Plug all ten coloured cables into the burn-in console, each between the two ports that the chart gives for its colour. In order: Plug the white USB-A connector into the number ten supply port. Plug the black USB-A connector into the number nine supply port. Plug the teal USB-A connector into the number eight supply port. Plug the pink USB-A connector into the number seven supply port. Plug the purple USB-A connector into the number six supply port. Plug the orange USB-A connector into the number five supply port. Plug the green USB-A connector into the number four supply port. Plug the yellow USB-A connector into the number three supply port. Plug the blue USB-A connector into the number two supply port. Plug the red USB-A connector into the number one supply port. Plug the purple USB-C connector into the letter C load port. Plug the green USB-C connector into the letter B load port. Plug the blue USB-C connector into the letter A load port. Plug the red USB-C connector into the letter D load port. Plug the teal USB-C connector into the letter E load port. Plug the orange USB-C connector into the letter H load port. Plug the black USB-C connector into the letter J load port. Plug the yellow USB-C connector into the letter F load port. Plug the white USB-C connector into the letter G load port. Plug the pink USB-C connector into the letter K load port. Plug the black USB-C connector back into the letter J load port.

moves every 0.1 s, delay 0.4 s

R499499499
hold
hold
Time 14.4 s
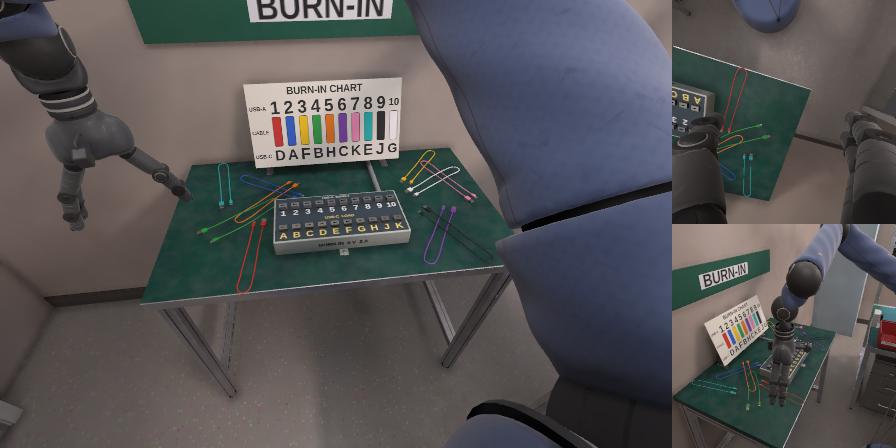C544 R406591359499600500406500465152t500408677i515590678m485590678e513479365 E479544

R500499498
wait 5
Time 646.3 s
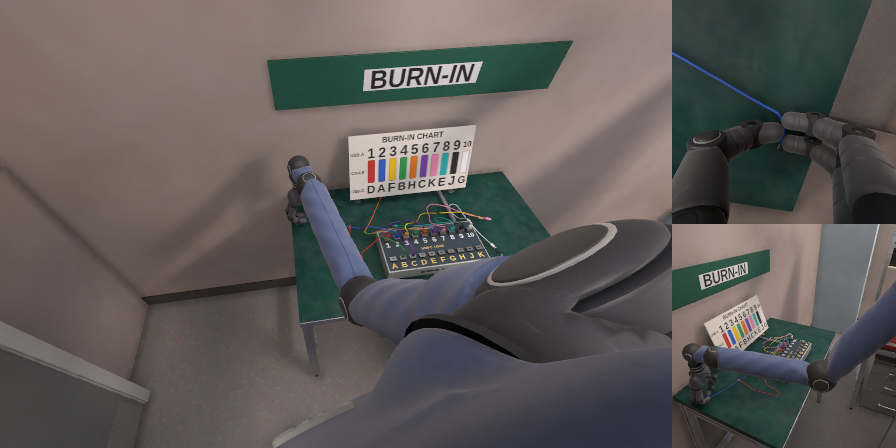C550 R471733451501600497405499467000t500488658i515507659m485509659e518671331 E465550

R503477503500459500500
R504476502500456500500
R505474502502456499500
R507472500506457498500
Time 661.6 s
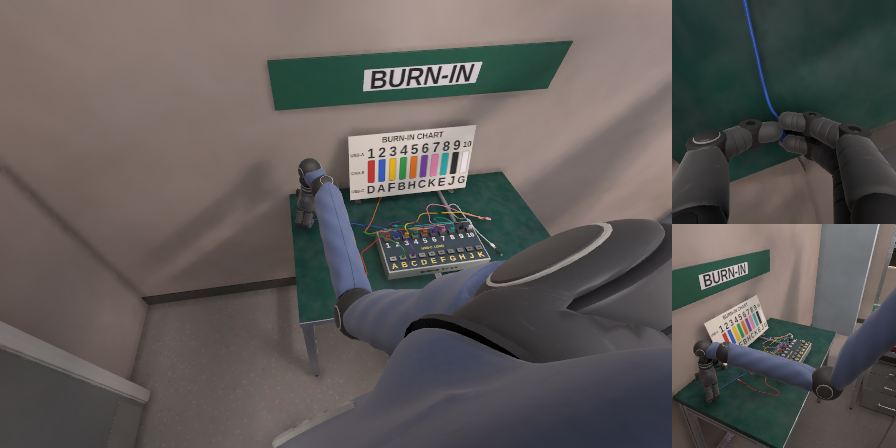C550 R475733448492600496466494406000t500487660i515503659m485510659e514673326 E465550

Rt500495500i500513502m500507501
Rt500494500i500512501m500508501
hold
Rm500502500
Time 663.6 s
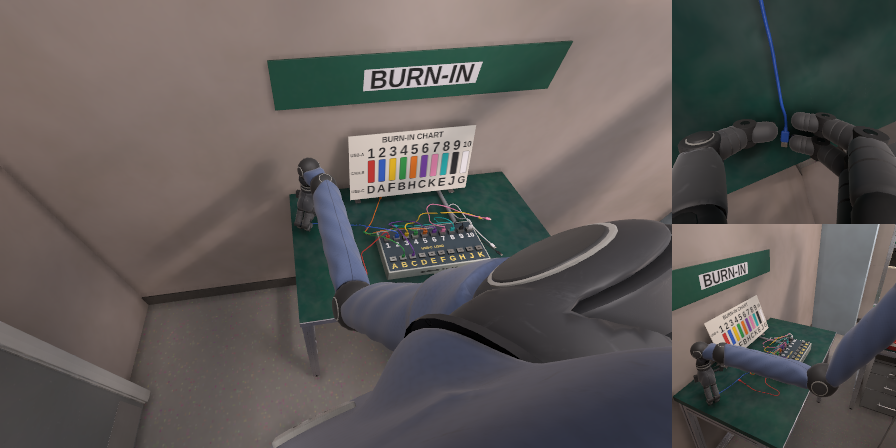C550 R475735448493599491466490406014t500481659i515518660m485518660e514672328 E465550

R500498499499500501500
R500497498497500507500
R500496497496499512500
R499497496497499509500
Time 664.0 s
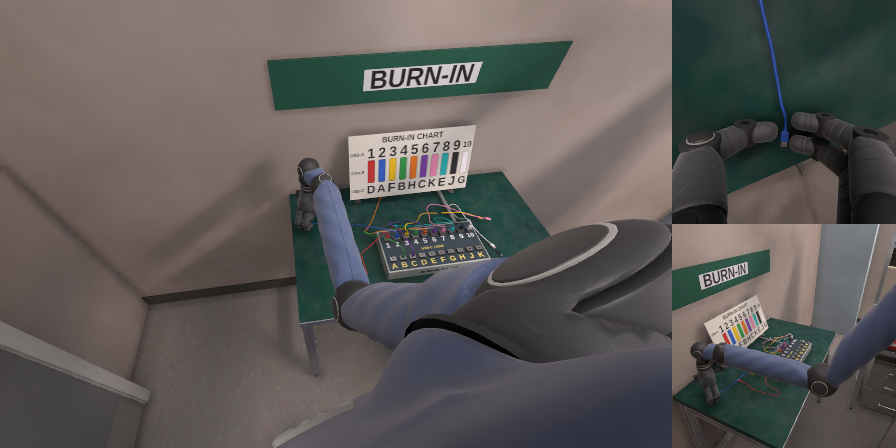C550 R475735448493599491466490406014t500481659i515518660m485518660e514672328 E465550

hold
R500499499
R501500499
R501500499
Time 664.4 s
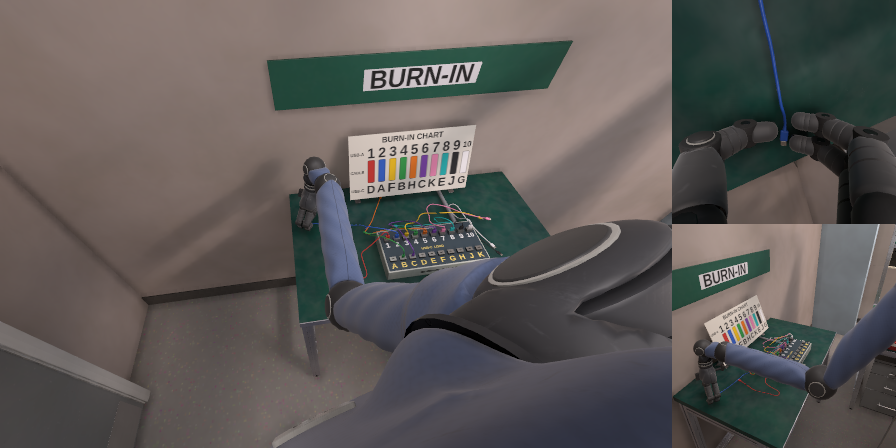C550 R474735447482598487469482407014t500481659i515518660m485518660e506670327 E465550

R500498499t500499500
hold
hold
hold
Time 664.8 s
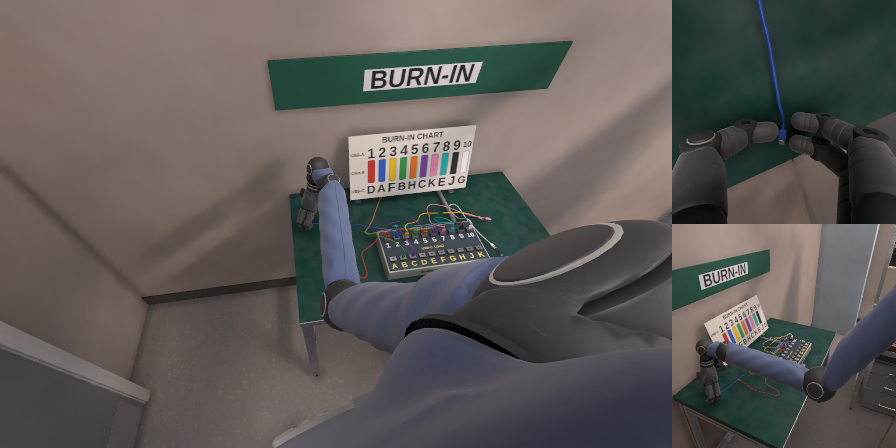C550 R474735447481597487469481407013t500482658i515518660m485518660e506670327 E465550

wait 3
R500499499
hold
R501500499
Rt500501501i500499500m500498500
R500499498t500504501i500495500m500495500
R500499498
Rt500504500i500495500m500495500
Rt500503500i500495500m500495500
Rt500503500i500495500m500495500
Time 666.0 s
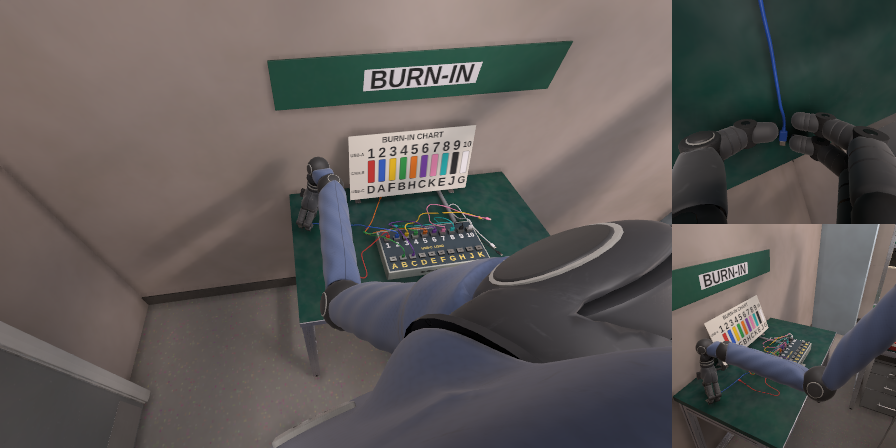C550 R475735447482597487469481407012t500482658i515517660m485517660e506670327 E465550

Rt500498500i500495500m500500499
Rt500501499i500499499m500497498
Rt500503499i500499499m500495498
Rt500505498i500498498m500494498
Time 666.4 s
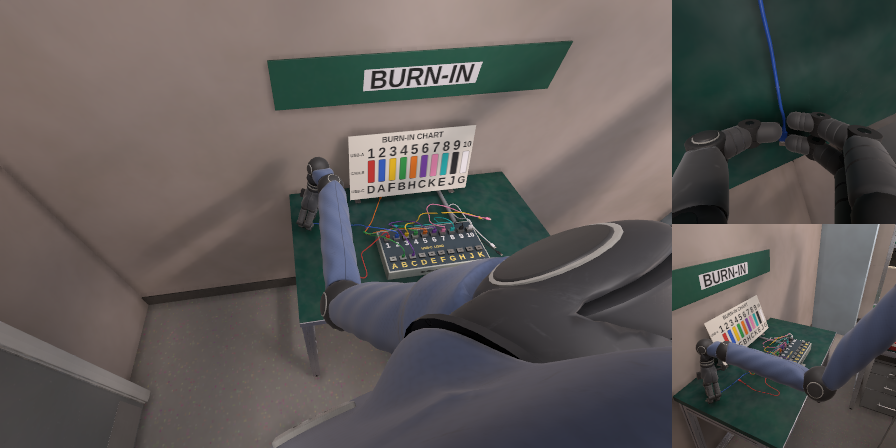C550 R475735447482597487469481407003t500486658i515511660m485512661e506670327 E465550

R499499499
hold
hold
R500499498
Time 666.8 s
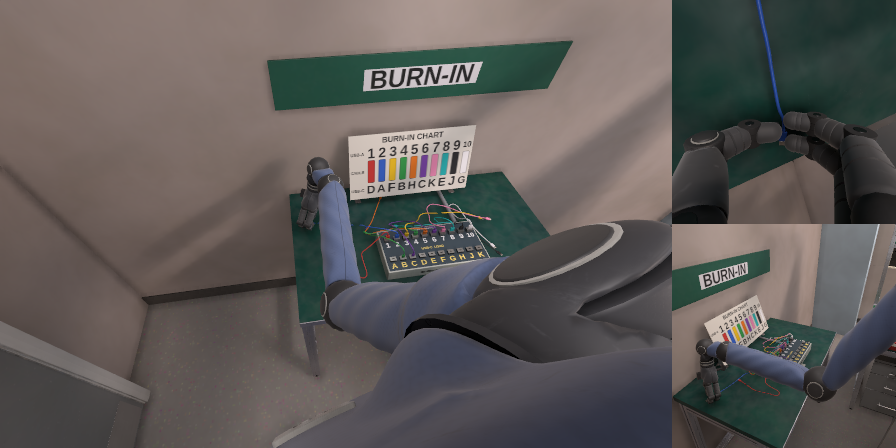C550 R475735447482597487469481407002t500486658i515509659m485512661e506670327 E465550

hold
hold
R500497499
R500495499t500505498i500498499m500493496
R500494499t500506497i500497499m500492496
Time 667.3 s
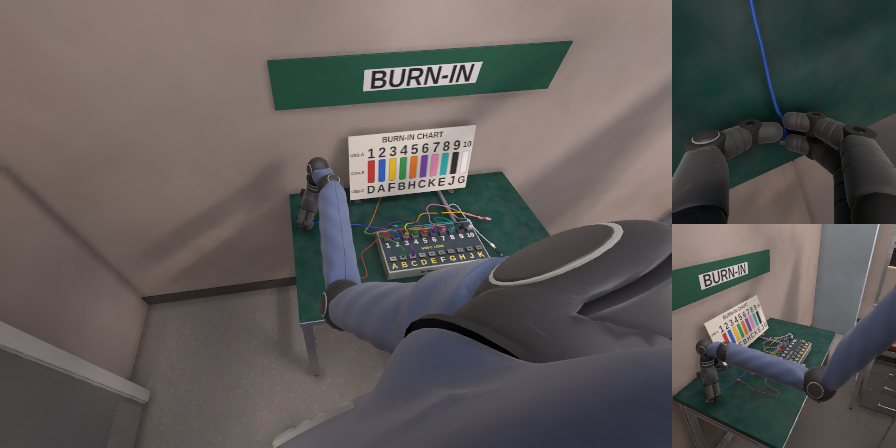C550 R475735447482597487469481407001t500487658i515508659m485512662e506670327 E465550

R500493499
R499491499
R499490499
hold
hold
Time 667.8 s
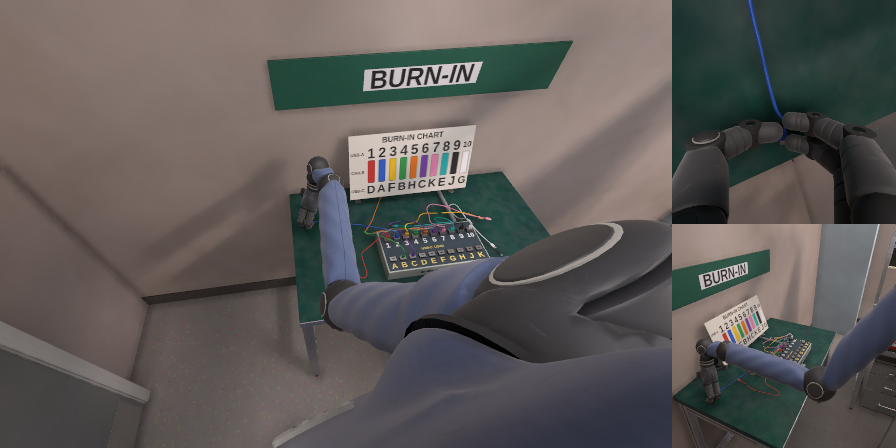C550 R475734447482597487469481407000t500487658i515507659m485512662e506670327 E465550

R500498498
hold
hold
hold
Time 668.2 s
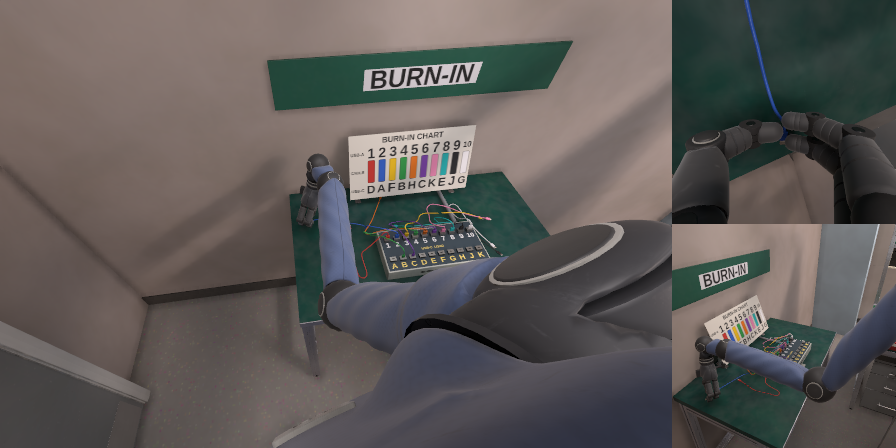C550 R475732447481597487469481407000t500487658i515506659m485512662e505670327 E465550

R500493499
R500486499501503500500
R500476498502514498500
R501468496504526497500
R502463494508537497500
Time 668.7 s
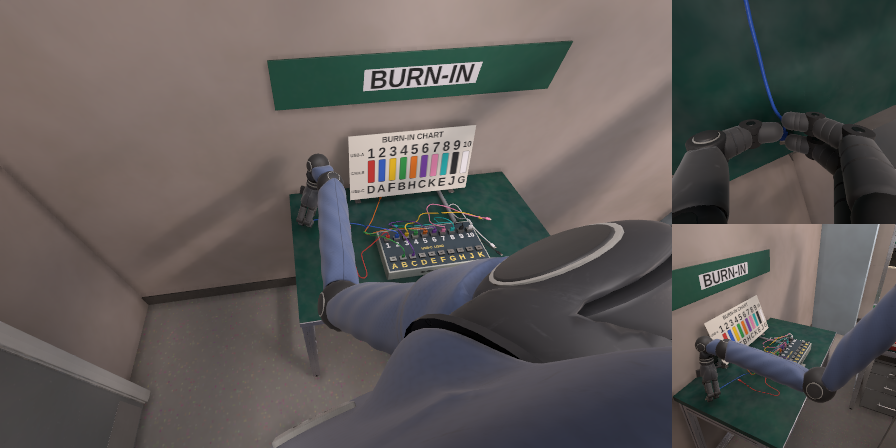C550 R475731447482597487469481407000t500487658i515506659m485512662e505669327 E465550

R504464493511544498500
R505466492514546502500
R506470491517545505500
R509477488517540507500
